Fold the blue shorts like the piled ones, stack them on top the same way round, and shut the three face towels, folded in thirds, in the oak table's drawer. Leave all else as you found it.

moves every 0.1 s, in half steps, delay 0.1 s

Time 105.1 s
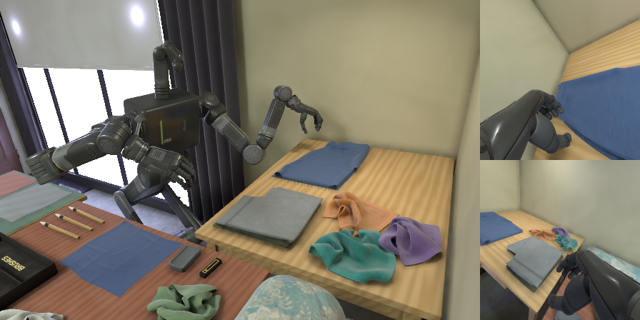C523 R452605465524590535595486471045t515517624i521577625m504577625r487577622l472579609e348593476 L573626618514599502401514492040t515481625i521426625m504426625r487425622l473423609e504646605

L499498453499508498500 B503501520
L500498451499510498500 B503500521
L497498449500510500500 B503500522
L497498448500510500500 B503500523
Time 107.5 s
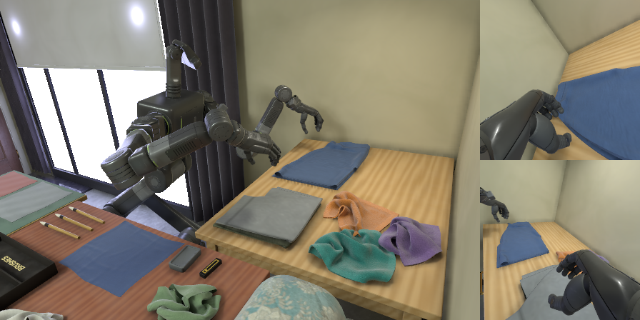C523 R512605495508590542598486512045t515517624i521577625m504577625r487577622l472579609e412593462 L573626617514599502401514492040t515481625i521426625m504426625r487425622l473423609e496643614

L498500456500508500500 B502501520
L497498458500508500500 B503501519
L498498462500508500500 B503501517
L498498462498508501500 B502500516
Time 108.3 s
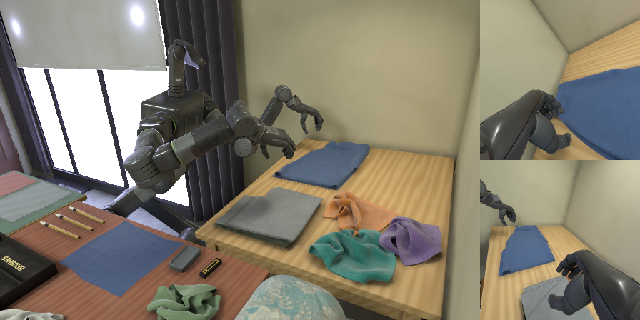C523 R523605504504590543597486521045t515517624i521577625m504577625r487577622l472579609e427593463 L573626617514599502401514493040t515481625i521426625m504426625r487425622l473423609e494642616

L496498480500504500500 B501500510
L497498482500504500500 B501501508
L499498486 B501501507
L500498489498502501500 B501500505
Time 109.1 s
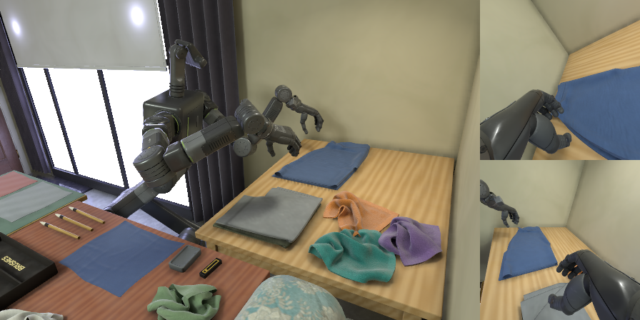C523 R527605508502590543596486524045t515517624i521577625m504577625r487577622l472579609e432593463 L573626617514599502401514493040t515481625i521426625m504426625r487425622l473423609e494641617

hold
L499498503
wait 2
R504504499496506501500
R509512495493514503500
R515520488489522504500
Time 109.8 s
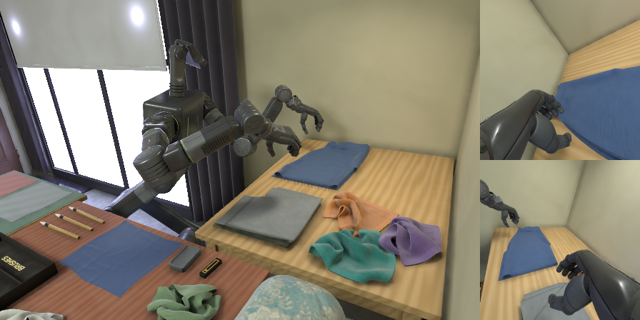C523 R527606508503591542596486523045t515517624i521577625m504577625r487577622l472579609e432593463 L573626617514599502401514493040t515481625i521426625m504426625r487425622l473423609e494641617

R518526486488528507500
R521530483486530508500
R521530483486532508500t500499500l501501500
R523530482483532507500
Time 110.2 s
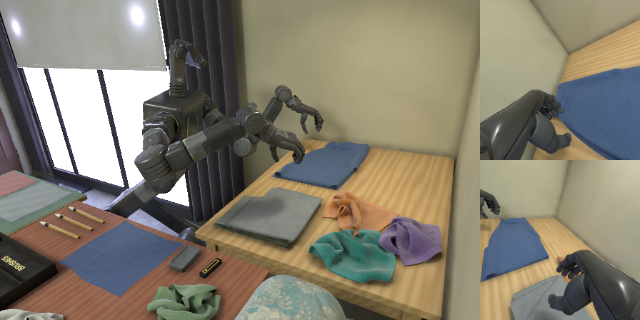C523 R531611505505594535599492508045t515517624i521577625m504577625r487577622l472579609e433592464 L573626617514599502401514493040t515481625i521426625m504426625r487425622l473423609e494641617

R523530482483532507500l500501500
R523532482484530508500
R521530483486530508500i500501500m500501500r500501500
R523532482486532508500
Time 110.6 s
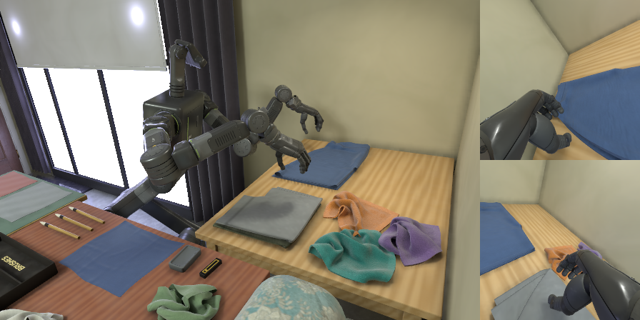C523 R536618500506597524599497488046t515516624i521577625m504577625r487577622l472580609e437592465 L573626617514599502401514493040t515481625i521426625m504426625r487425622l473423609e494641617

R523530482483532507500
R523532482483532507500
R521530483483530507500l500501500
R521532483484530508500
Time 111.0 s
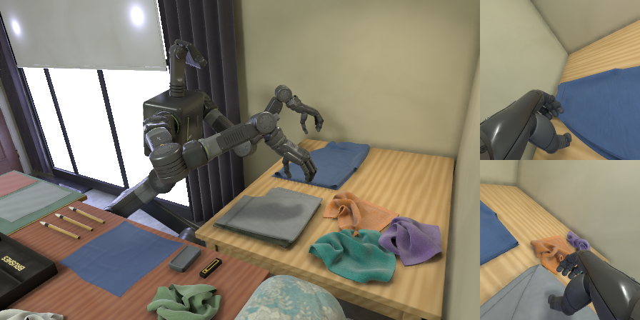C523 R540624496505599513594499467047t515516624i521578625m504578625r487578622l472580609e443592467 L573626617514599502401514493040t515481625i521426625m504426625r487425622l473423609e494641617

R524530484486530508500
R520526486488526507500
R515518490489520504500
R507510495493512503500
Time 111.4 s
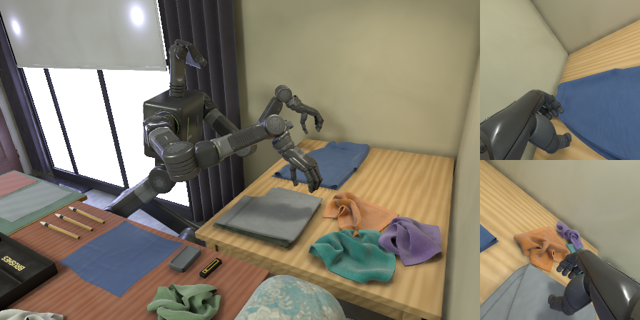C523 R545631492501600503586500449047t515516624i521578625m504578625r487578622l472581609e451593470 L573626617514599502401514493040t515481625i521426625m504426625r487425622l473423609e494641617

hold
hold
hold
hold
hold
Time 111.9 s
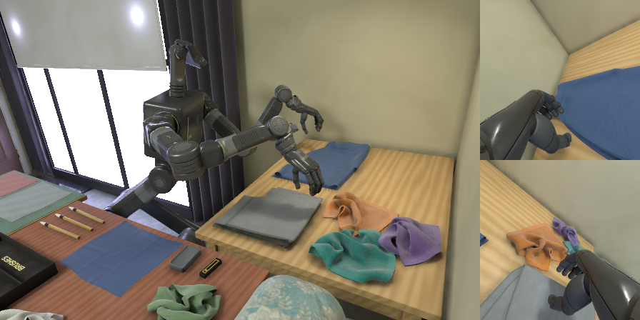C523 R546632491500600500583500445047t515516624i521578625m504578625r487578622l472581609e453593471 L573626617514599502401514493040t515481625i521426625m504426625r487425622l473423609e494641617

R500496504
hold
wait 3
L499492498499500498500
L499480487498502494500e506496504
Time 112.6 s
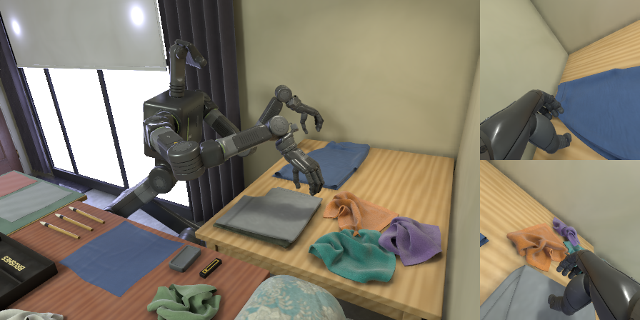C523 R546632491500600500583500445047t515516624i521578625m504578625r487578622l472581609e453593471 L573626617514599501401514493040t515481625i521426625m504426625r487425622l473423609e494641617

L502460471496506489500e512492508
L502442454492508484500e518488514
L499424438488512479500e523482515
L493412421486516475500e529478519
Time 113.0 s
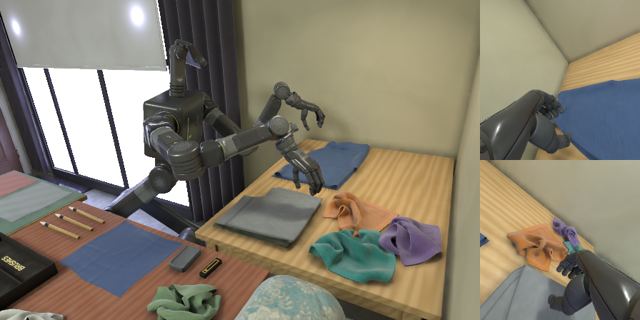C523 R546632491500600500583500445047t515516624i521578625m504578625r487578622l472581609e453593471 L574616609523597496403523497040t515481625i521426625m504426625r487425622l473423609e497639619

L481406407486520475500e533474524
L467410393487524477500e534468527
L452418383488526479500e536464531
L438434378487530484500e537462535
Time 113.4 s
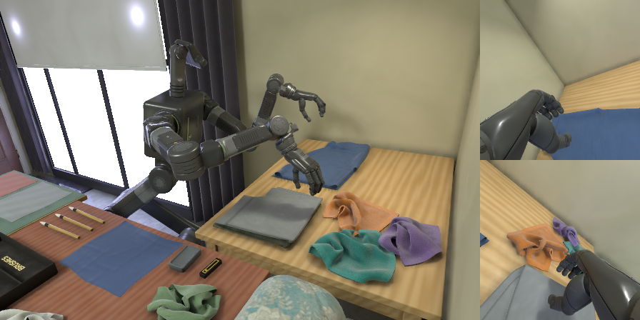C523 R546632491500600500583500445047t515516624i521578625m504578625r487578622l472581609e453593471 L570601591535592486407537506040t515481625i521426625m504426625r487425622l473423609e501635622

L425458379492532490500e539458539
R499498503 L415484385495532498500e538454541
L411512399500528506500e535452540
L412542418505524513500e533454541
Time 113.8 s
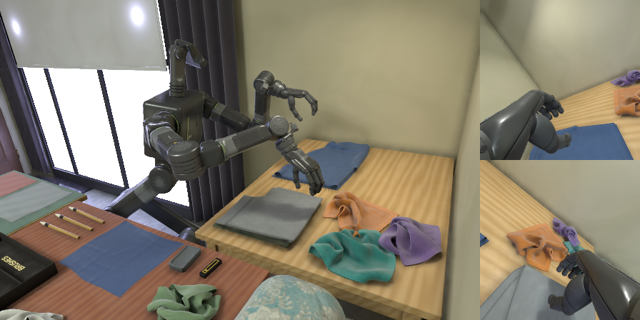C523 R546632491500600500583500445047t515516624i521578625m504578625r487578622l472581609e453593471 L554595565536590474413542525040t515481625i521426625m504426625r487425622l473423609e510624631

Re500494500 L418564439511518517500e529452542
L425582463515512522500e526454544
L434592485516504526500e523452543
L444598505519498527500e520458541
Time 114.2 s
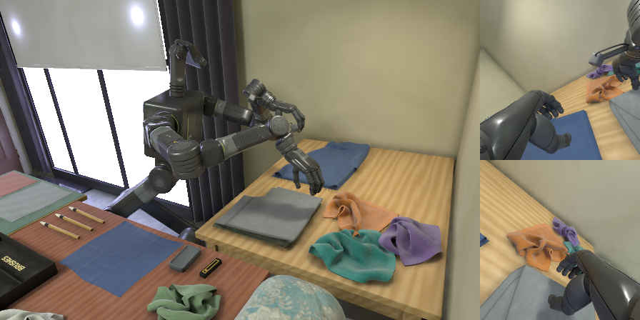C523 R546632491500600500583500445047t515516624i521578625m504578625r487578622l472581609e453592471 L540607556524595479411530535040t515481625i521426625m504426625r487425622l473423609e514618637

L456594519519494527500e516460537
L467586530518490525500e510464532
L473576536517488521500e509468529
L480560536515488518500e507474523
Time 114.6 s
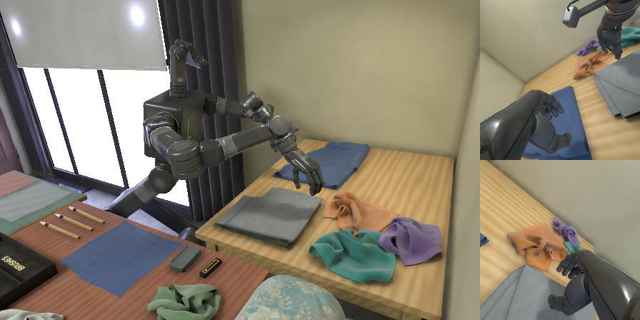C523 R546632491500600500583500445047t515516624i521578625m504578625r487578622l472581609e453592471 L532626560508599492406510533040t515481625i521426625m504426625r487425622l473423609e518610645

L486544531512490515500e504482516
L492528523508492510500e502486510
L494514513
L496504506
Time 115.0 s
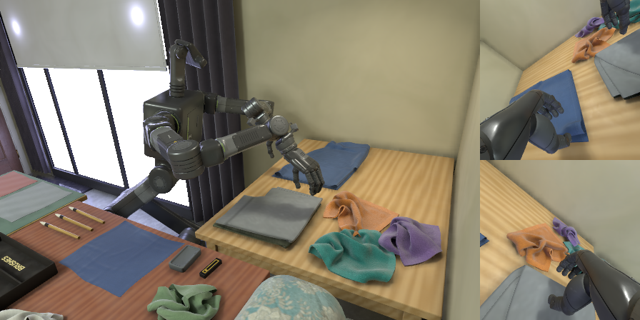C523 R546632491500600500583500445047t515516624i521578625m504578625r487578622l472581609e453592471 L529635566500600500404500527040t515481625i521426625m504426625r487425622l473423609e519606649

hold
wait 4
L500496504
hold
hold
